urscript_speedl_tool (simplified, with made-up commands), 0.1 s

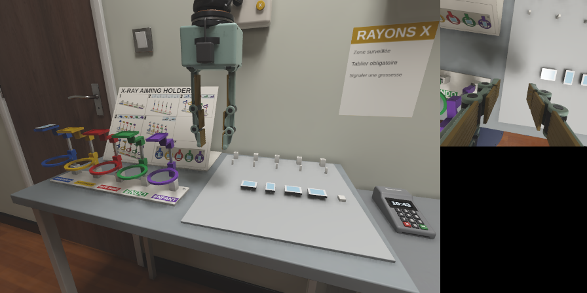R -18 134 486, -2 100 1, 96 2 -26, 52. Camera 284, 0 31 95, 100 1 0

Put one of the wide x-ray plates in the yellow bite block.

speedl(in_tool([0.029, 0.171, 0.150, 0.00, 0.00, 0.00]), a=5)
rq_move(180)
